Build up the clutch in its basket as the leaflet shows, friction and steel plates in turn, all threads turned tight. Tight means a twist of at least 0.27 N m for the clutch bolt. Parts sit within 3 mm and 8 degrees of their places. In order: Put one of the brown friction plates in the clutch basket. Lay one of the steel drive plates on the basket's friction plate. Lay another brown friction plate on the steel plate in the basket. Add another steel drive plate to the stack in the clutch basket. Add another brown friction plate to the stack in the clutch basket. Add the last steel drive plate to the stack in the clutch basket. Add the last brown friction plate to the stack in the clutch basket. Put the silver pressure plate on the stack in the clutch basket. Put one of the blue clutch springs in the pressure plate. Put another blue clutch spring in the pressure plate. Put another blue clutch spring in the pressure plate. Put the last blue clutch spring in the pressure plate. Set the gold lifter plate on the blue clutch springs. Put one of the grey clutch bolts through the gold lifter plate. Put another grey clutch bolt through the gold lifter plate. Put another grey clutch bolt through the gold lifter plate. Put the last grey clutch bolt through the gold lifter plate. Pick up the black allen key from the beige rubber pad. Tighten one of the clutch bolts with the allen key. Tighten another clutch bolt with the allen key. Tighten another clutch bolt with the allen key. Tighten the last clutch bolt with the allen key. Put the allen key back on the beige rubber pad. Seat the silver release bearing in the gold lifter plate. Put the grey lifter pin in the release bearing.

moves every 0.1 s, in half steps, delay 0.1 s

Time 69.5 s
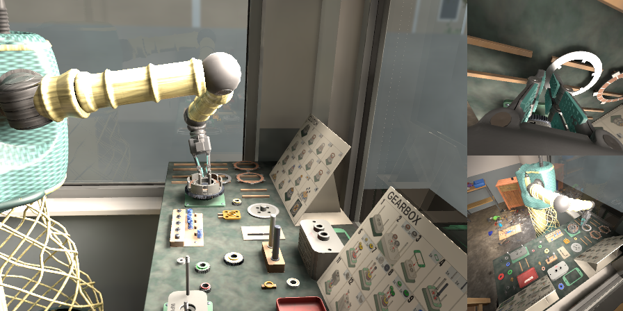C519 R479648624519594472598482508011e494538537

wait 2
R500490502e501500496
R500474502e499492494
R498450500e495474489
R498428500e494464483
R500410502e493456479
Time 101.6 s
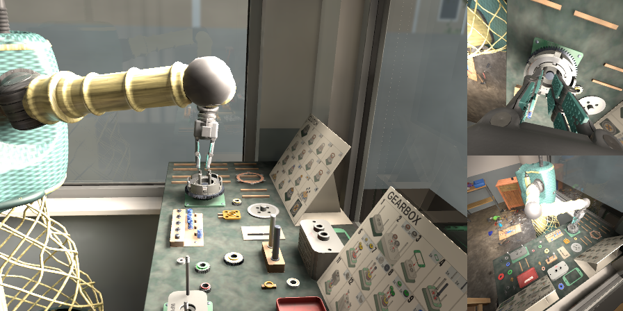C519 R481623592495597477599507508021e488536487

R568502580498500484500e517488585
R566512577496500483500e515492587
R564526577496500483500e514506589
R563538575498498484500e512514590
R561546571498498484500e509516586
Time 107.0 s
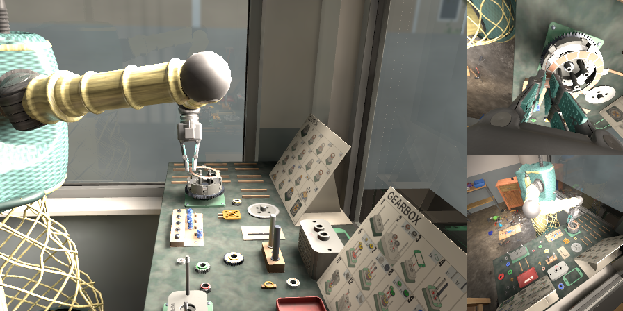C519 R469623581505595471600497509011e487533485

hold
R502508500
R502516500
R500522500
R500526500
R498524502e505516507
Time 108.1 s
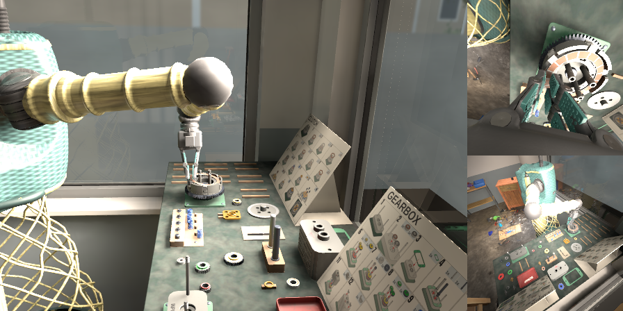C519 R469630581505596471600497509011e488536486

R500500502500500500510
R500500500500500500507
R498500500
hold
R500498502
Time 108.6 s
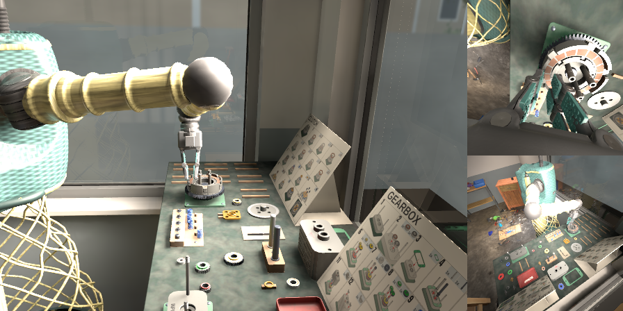C519 R469630581505596471600497509018e488536486

R500488502
R500478500500500498514
R506470497
R517470496500504500500
R540480489504514501500e488506466
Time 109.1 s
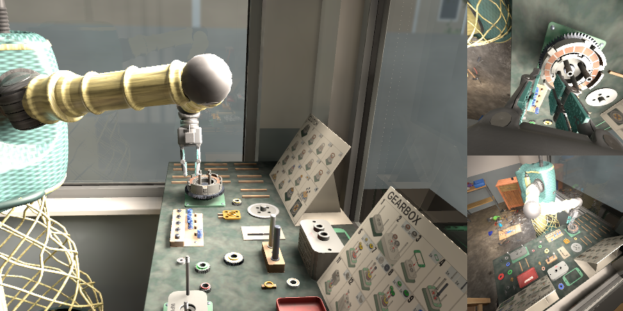C519 R470626581506596471600496509032e487534485

R561490482508524501500
R576496476512530502500
R584498477512530500500
R586500477512530500500e481520449
R586502477510530497500e484522457
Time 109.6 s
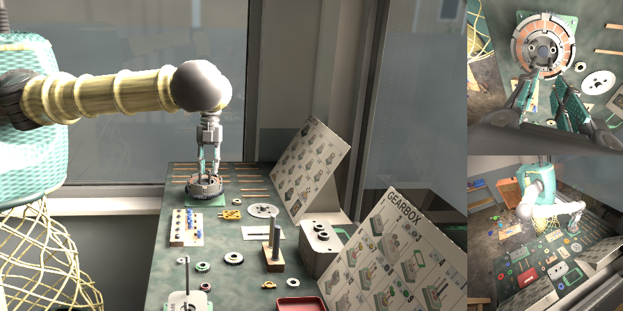C519 R487623576499598479599498486032e482536472

R584508475510530497500e485518464
R584514477513530496500e486516468
R582522477511532495500e489518474
R580530478511530493500e492520481
R580536478511530493500e494524483
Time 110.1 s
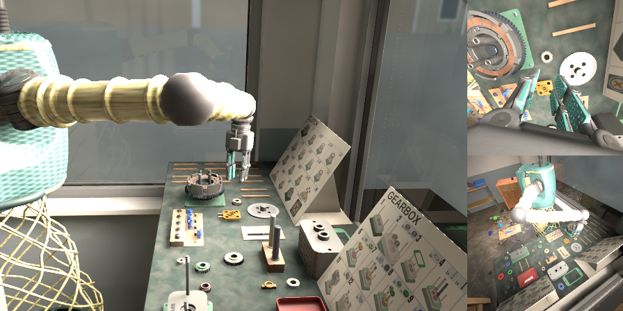C519 R511626569496599490591500458032e479542463

R578536478511530493500
R565540482509526493500
R548538488507520493500
R525534493
R506524499
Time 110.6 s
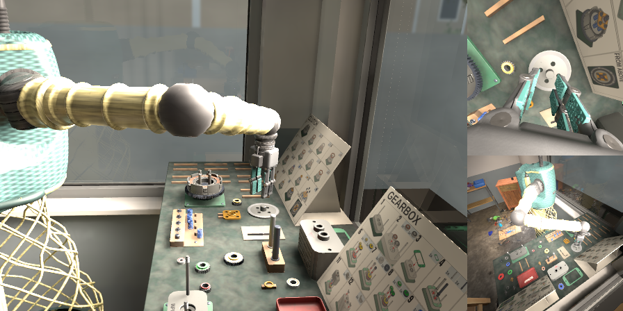C519 R531636563499600500577501436032e478547460

R498512502
R498504502
hold
R498500502
hold
hold
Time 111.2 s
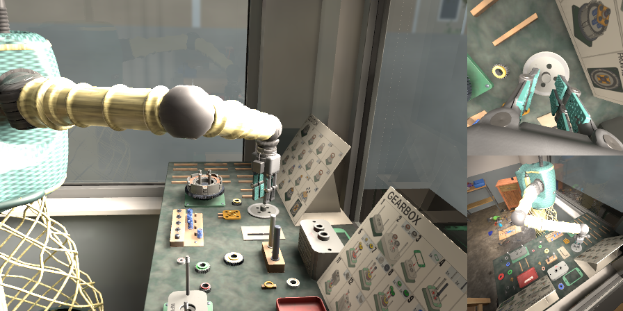C519 R531640563500600500576500436032e478547461

R500504500
R502512500
R502522502
R502526502
R502522502
R500512502
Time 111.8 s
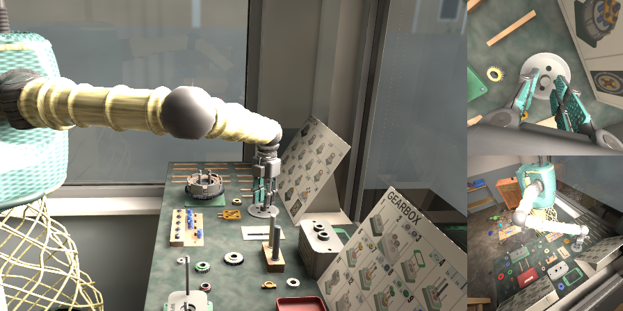C519 R532645563500600500576500435032e479548462

R498504502
R498502502
hold
R500498500498500500478
R500498500
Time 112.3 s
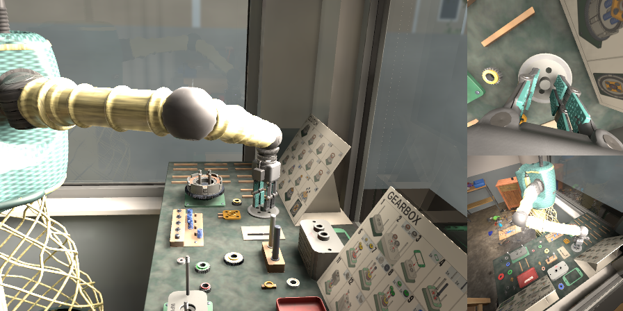C519 R532647563500600500576500436032e479549463

hold
hold
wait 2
R498488502e497504494
R498474502
R498464500
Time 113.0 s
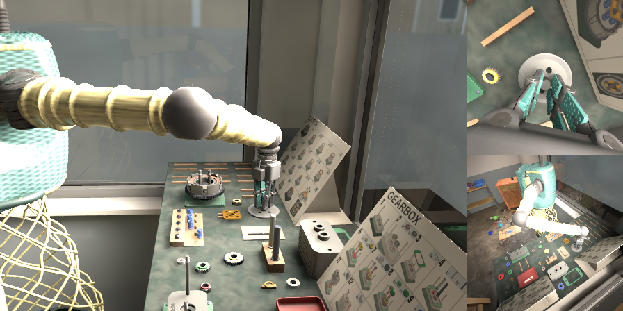C519 R532646563500600500576500436017e479549463

R496456501
R485456508
R470460516
R450452524
R434442529e493488491
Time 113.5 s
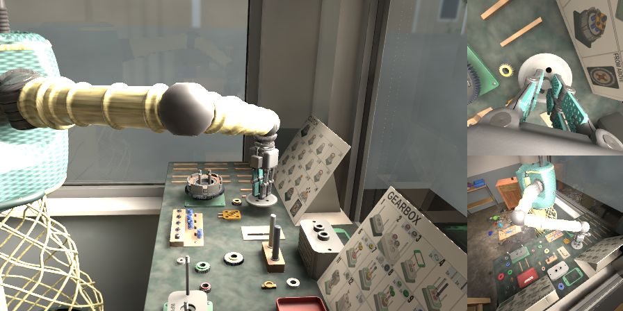C519 R527634566500600500576499436017e478544460

R425436532
R423440534
R418452537
R412470539
R408482540e508492515
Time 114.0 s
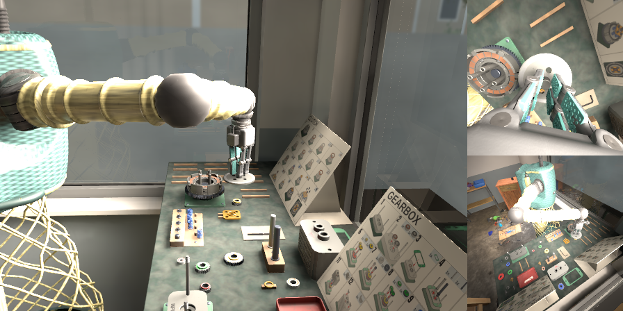C519 R509620574501600500576499435017e477540460

R408490542e511494520
R414496539e513492524
R425500534
R450504524
R476508511
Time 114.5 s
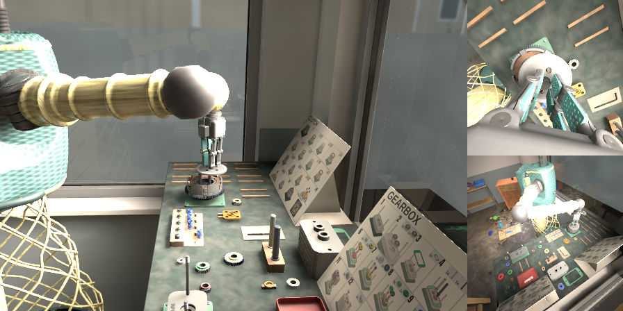C519 R485618584501600499576499435017e480538466

R490508503
R494506501
R496502503
hold
hold
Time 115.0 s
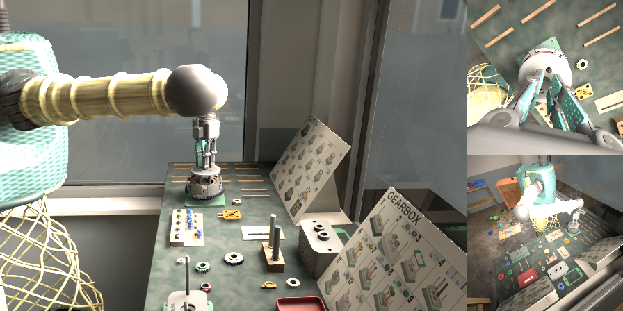C519 R481620585500600500576500436017e481537468

hold
hold
R498502502502502500500
R498504502
R498506502
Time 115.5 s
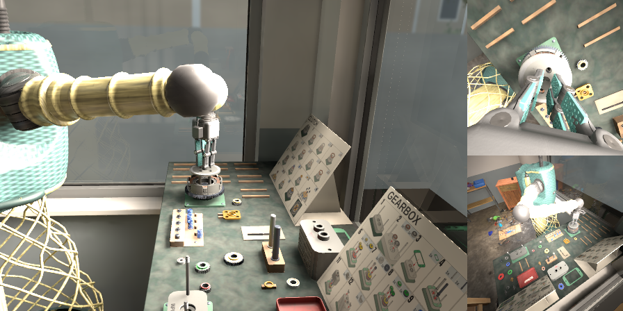C519 R481620586500600500576500435017e481538468

R498506502
R498506502
R500510500
R500518500
R500526502500498500500
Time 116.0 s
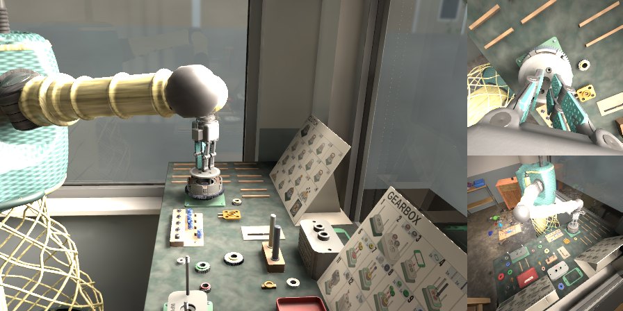C519 R481622586500600500576500435018e481538468

R500528502
R498528500e504516503
R498520500
R500512500
hold
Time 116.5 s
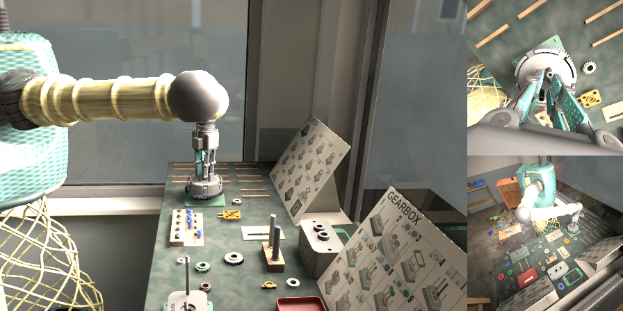C519 R481629586500600500576500436018e482541469

hold
R498502502500500500510
R498502502500500500504
R500498502
R500486502
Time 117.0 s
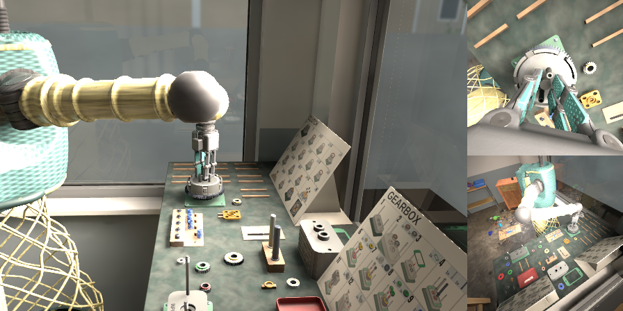C519 R481630586500600500576500436024e482541469

R500474500
R499468490500504500500
R501470474500508500500
R502476442498518500503
R504488414500528500500e451524411
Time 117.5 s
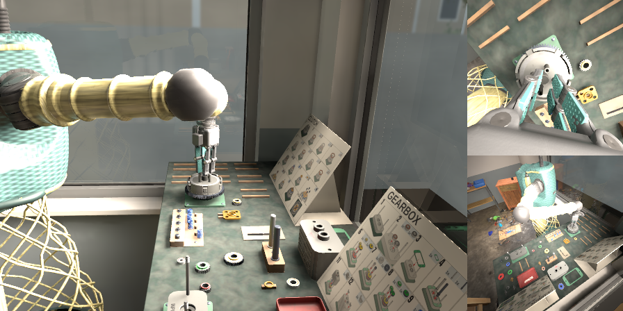C519 R482624583500600501575500434021e480540466

R505498400500534500500e439538397
R506506396498536502500e433542398
R508512396498536500500
R508518396498536500500
R506524398498536500500
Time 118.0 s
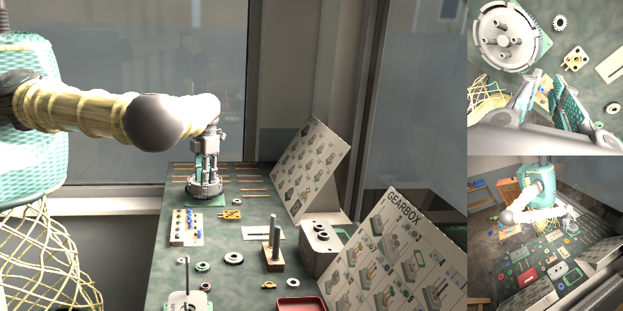C519 R484624556500600501551501414024e462549439

R508528398498534500500
R508530398498534500500
R507530402498534500500
R505530416498530500500
R504532438498524500500
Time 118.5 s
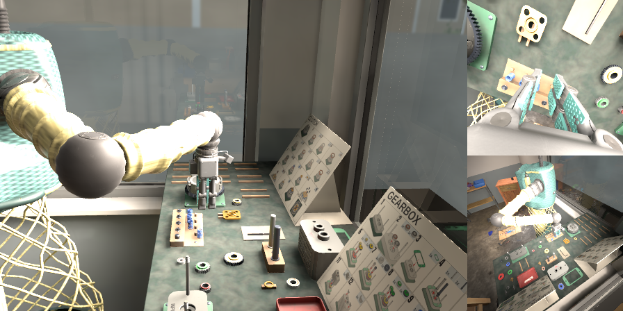C519 R486633526500600501517501401024e435565415

R503528466
R502522488
R500514500
R498508502
hold
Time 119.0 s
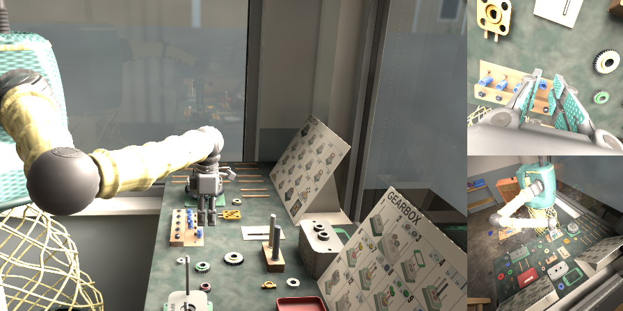C519 R486639519500600500509500400024e431567413

R500500500
hold
hold
hold
hold
R498512500500502500500
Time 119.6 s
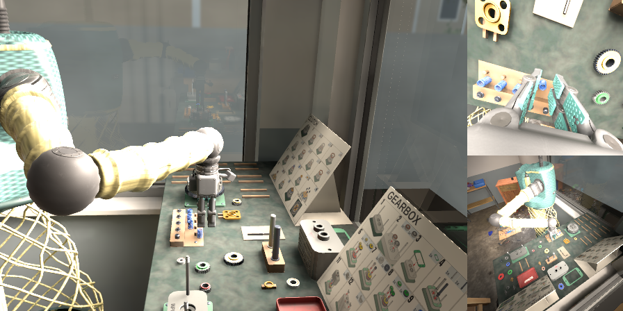C519 R486640519500600500509500400024e431567413

R498524500
R498528500
R498522500
R500512500
R500504502
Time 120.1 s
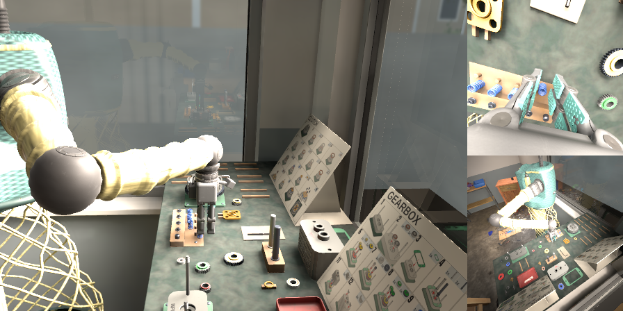C519 R486645519500600500508500400024e432567413

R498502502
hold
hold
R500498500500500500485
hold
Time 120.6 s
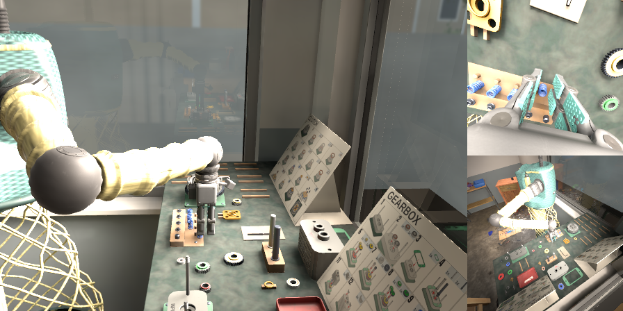C519 R486646519500600500508500400022e432567413

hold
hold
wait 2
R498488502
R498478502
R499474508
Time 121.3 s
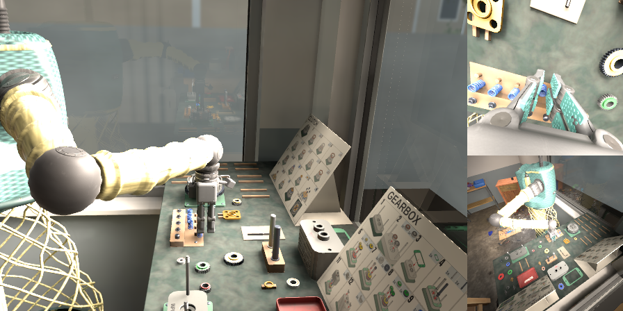C519 R486644519500600500508500400016e431567413

R499472520
R498468542
R495464564
R494458578
R493454586
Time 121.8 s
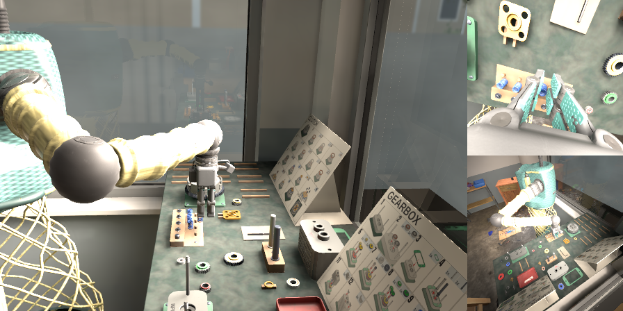C519 R485635529500600500508500400016e439563417

R494452590
R494452590
R494454588e566458565
R494456590e565462571
R492466592e566458583
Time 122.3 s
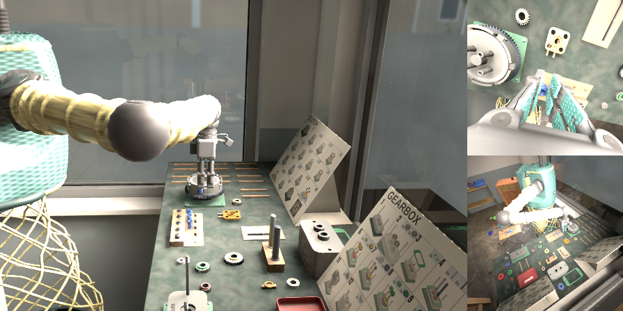C519 R484623554500600500508500400016e459550435

R491476596
R493484598
R493490598
R492496590e547474587
R494500576e537486574
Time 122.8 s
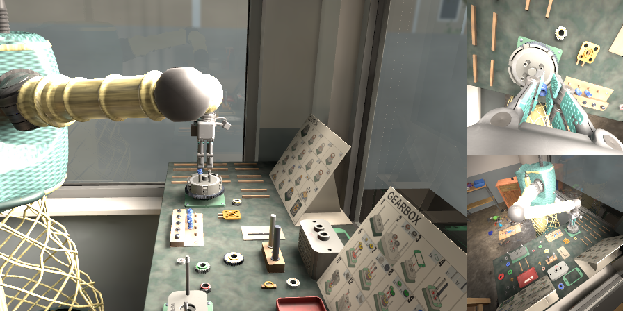C519 R481617583500600500508500400016e479537465

R498504548
R499508522
R499508508
R499506504
R499502504
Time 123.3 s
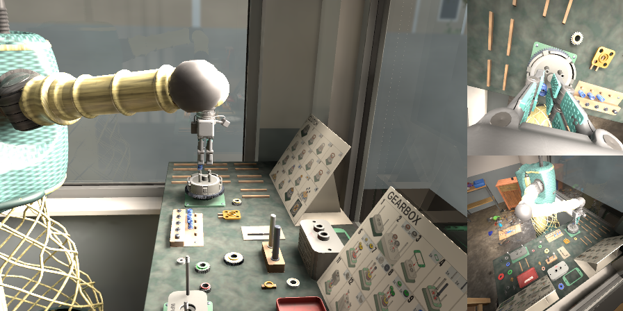C519 R481619590500600500508500400016e482536472

hold
hold
R498500500
hold
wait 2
R500502500
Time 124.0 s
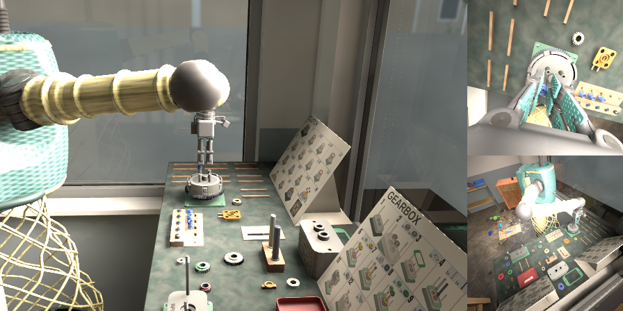C519 R481619590500600500508500400016e482536473

R500504500498498500500
R500506500
R500506502
R500508502
R500512500
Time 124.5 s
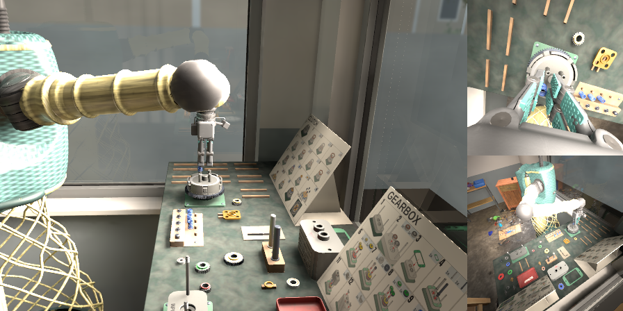C519 R481621590500600499509499400016e483536473

R500518500
R500524500
R500524502
R500522502
R500516502e502512498
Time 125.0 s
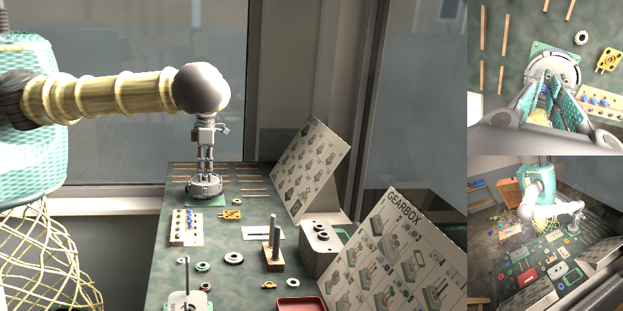C519 R481626590500600499509499400016e483537474

R500510502
R500508502
hold
hold
R500508502500500500510
R500508502500500500506
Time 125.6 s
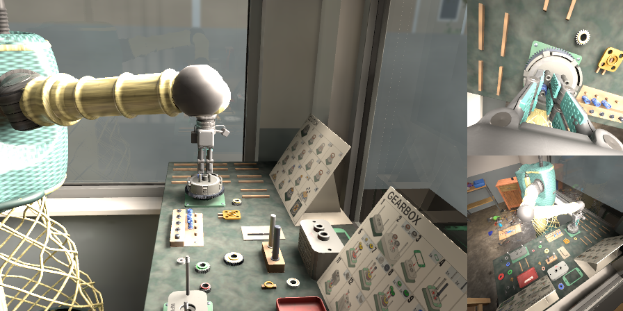C519 R481627590500600499510499400016e484539474

hold
hold
R498492500
R498482500
R499476496
